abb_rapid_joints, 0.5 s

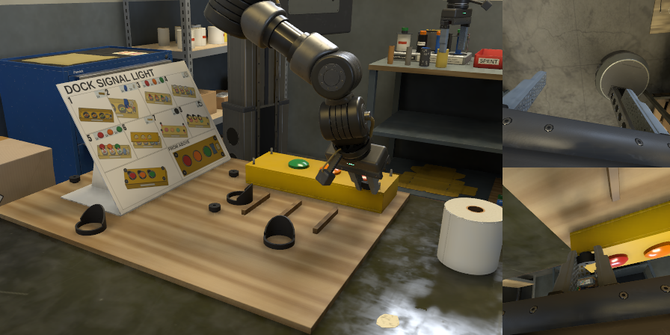R joints 76 40 -109 64 -49 37 -159, 559 -295 79, -11 59 -80, -98 -18 0, 23. L joints -18 120 3 136 -58 8 144, 321 461 284, 0 0 -100, 0 -100 0, 110. Torso joints 832. Base. Camera 1095 -1083 458, -71 62 -34, 66 75 0
T_ROB_R: MoveAbsJ [76.5,39.8,-109.0,64.1,-48.6,37.0,-159.2], vmax, fine, tool0;
T_ROB_R: g_MoveTo 23.2;
T_ROB_L: MoveAbsJ [-18.4,119.7,3.2,136.0,-57.9,7.7,143.9], vmax, fine, tool0;
T_ROB_L: g_MoveTo 110.0;
Set_torso [832.0];
Set_base [0.0,0.0,0.0];

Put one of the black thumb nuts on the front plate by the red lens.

T_ROB_R: MoveAbsJ [64.6,38.6,-100.7,49.2,-37.4,44.8,-152.0], vmax, fine, tool0;
T_ROB_R: g_MoveTo 13.3;
T_ROB_L: MoveAbsJ [-18.4,119.7,3.1,136.0,-57.9,7.6,143.9], vmax, fine, tool0;
